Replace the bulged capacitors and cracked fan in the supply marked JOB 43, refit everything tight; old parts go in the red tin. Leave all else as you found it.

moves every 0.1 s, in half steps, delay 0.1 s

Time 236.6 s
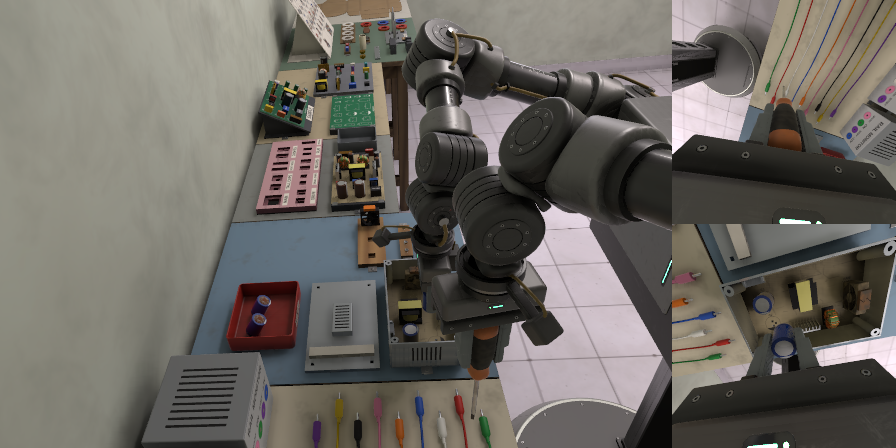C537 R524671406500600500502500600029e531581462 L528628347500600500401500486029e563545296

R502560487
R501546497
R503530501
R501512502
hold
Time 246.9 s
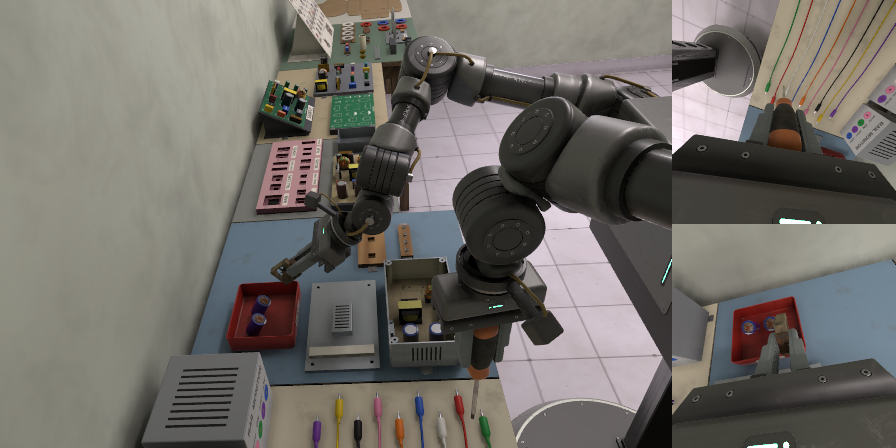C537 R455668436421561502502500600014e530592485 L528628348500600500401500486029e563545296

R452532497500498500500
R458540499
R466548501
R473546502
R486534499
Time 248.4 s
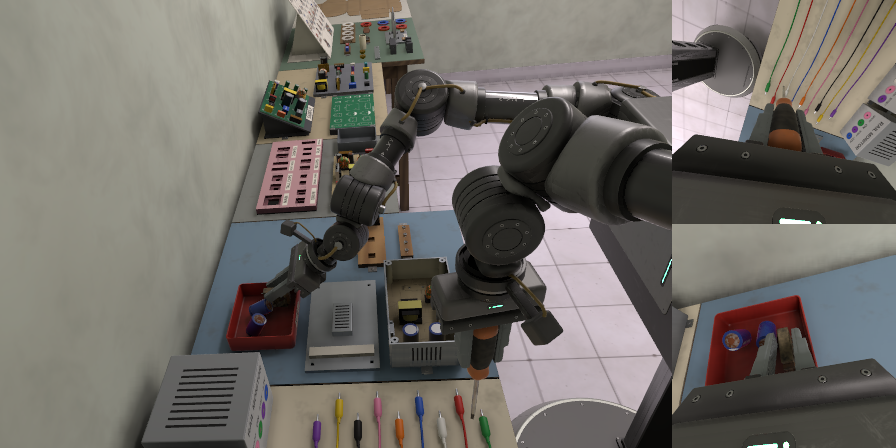C537 R443681436421561501502500600022e527605481 L528628347500600500401500486029e563545296

hold
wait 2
R506488499e502486499
R513476499e504474502
R522458499
R530448504500500496500
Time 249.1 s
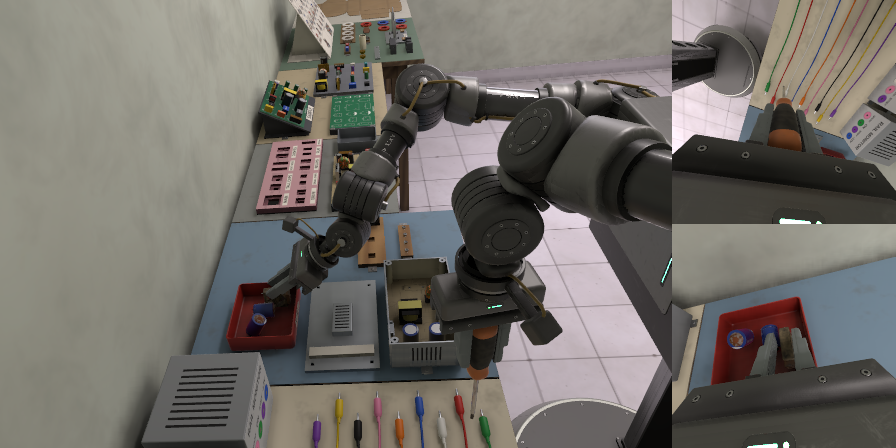C537 R445678436421561501501500600022e527602481 L528628347500600500401500486029e563545296

R540454521498500485500
R548468539498500473500
R554484559499502459500
R561494571499502450500
R566498575499500445500
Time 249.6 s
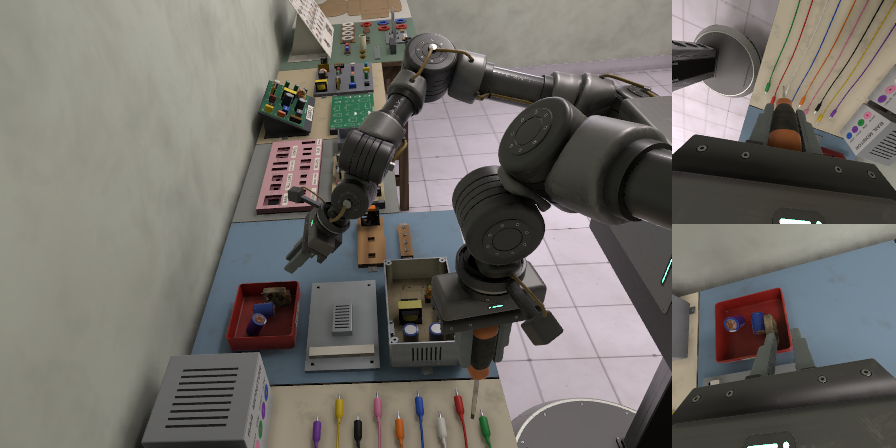C537 R459670447440580501502500600022e533589492 L528628347500600500401500486029e563545296

R569496576498500444500
R569494576499500443500
R568494574499500445500e513476511
R566494575499500450500
R566494575498500457500
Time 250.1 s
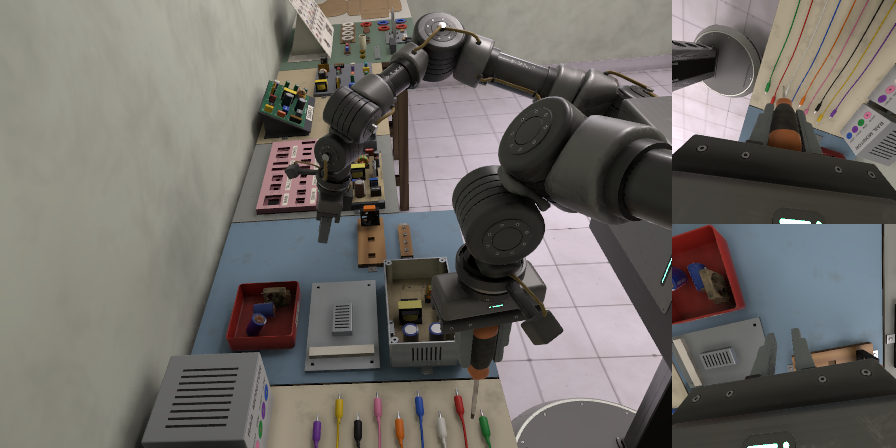C537 R476668466483599500502500600022e537583499 L528628347500600500401500486029e563545296

R562498575500500468500
R559504575500500479500
R556508574500502488500
R555508572
R551508570
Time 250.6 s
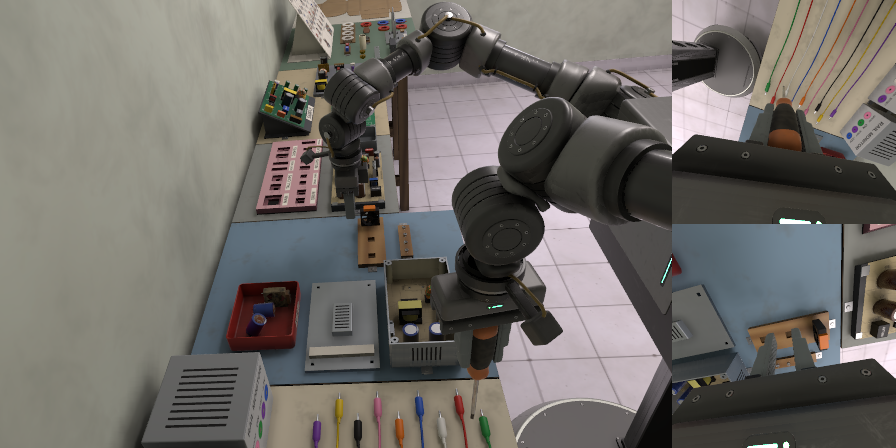C537 R491669486500600500503500600022e544583512 L528628348500600500401500486029e563545296

R546508564
R534506547
R523502528
R510500513
R503500505
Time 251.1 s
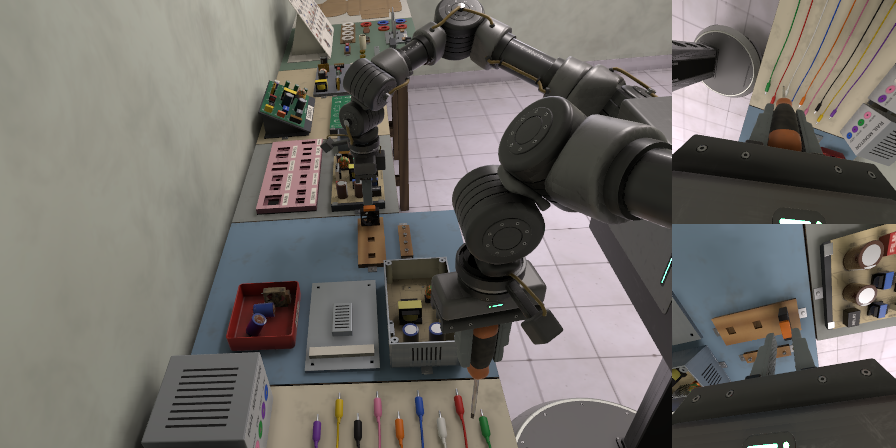C537 R499670497500600500502500600022e552584523 L528628348500600500401500486029e563545296

hold
hold
hold
R500512500500500500505
R500524500
R501536502
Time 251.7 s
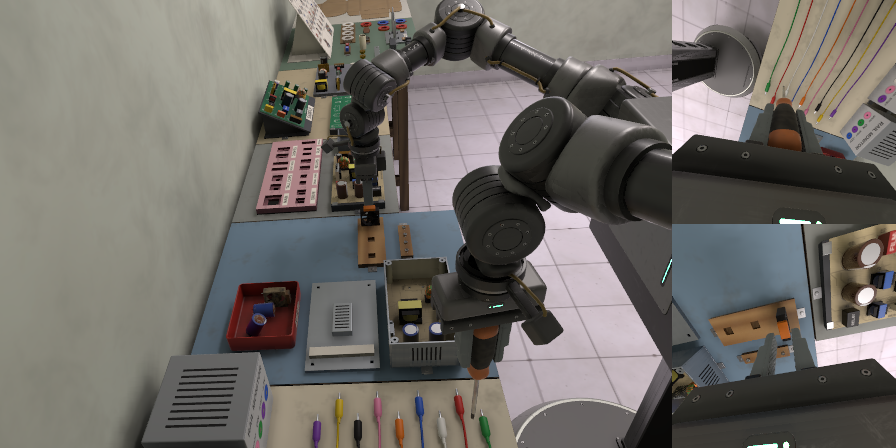C537 R499673497500600500503500600027e551585523 L528628347500600500401500486029e563545296

R501542502
R501538502
R500526500
R501514497
hold
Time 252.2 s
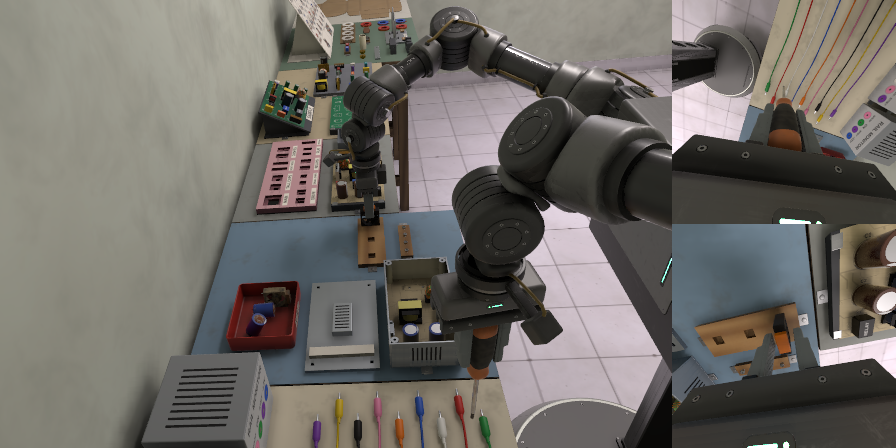C537 R499681497500600500502500600027e550590524 L528628348500600500401500486029e563545296

R500500500
Re502492499
hold
hold
R500498500500498500473
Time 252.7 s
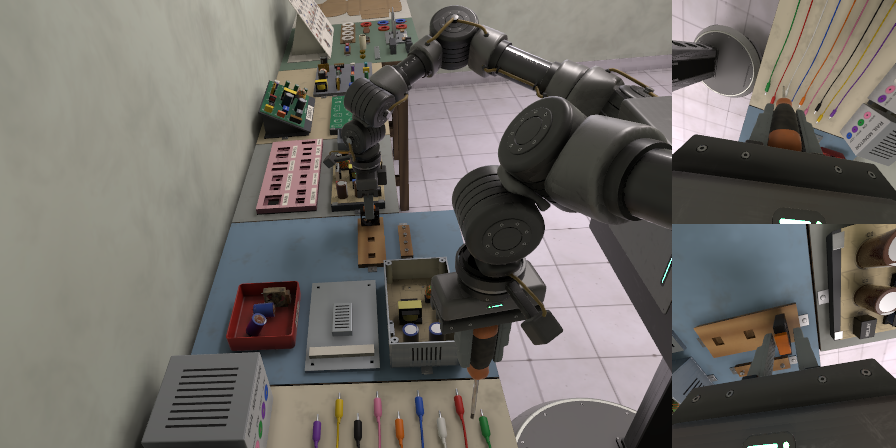C537 R499681497500600500503500600027e550589523 L528628348500600500401500486029e563545296

hold
hold
hold
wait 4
R502494499
R500488500
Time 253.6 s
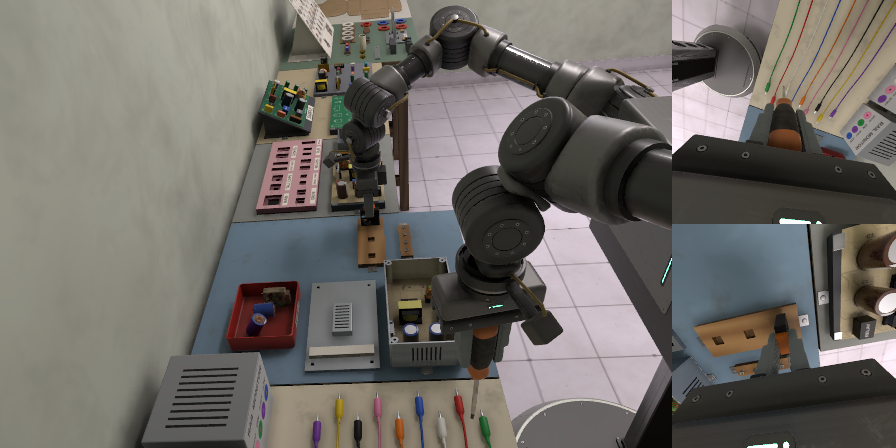C537 R499681497500600500502500600014e550589523 L528628348500600500401500486029e563545296

R500482500
R502476499
R504468495
R503460489
R506444478
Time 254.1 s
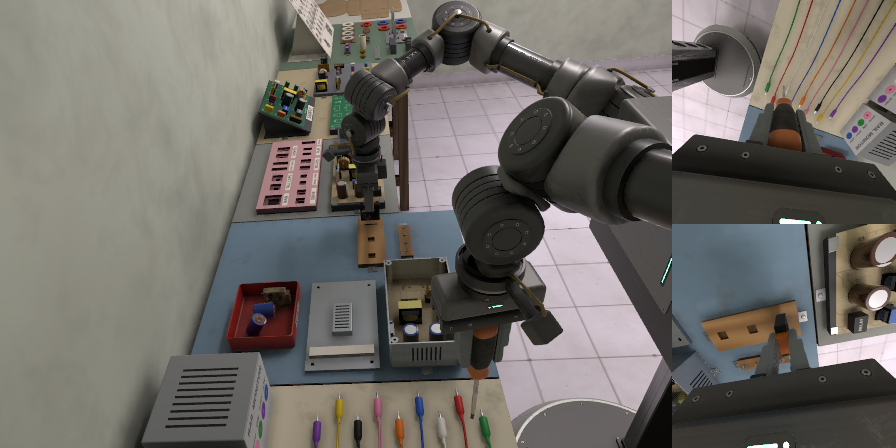C537 R499674497500600500502500600014e551585523 L528628348500600500401500486029e563545296

R514432464
R523444436
R533468412
R539488395e485472462
R541496387e482464448
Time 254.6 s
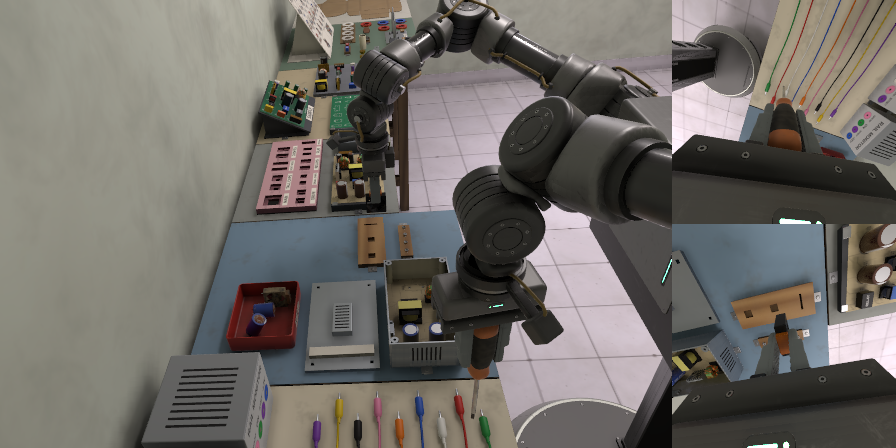C537 R505662481500600500502500600014e550577517 L528627348500600500401500486029e563545296

R542500384e476472442
R545500382e470484439
R543500383e468490436
R540504389e467494431
R533520412
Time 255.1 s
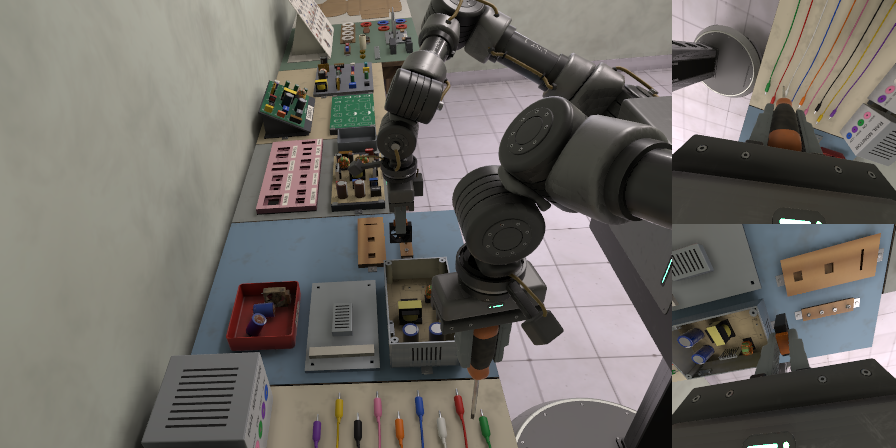C537 R515662454500600501502499600014e545572504 L528627347500600500401500486029e563545296

R522540439
R511556471
R504564491
R501554502
R501534502
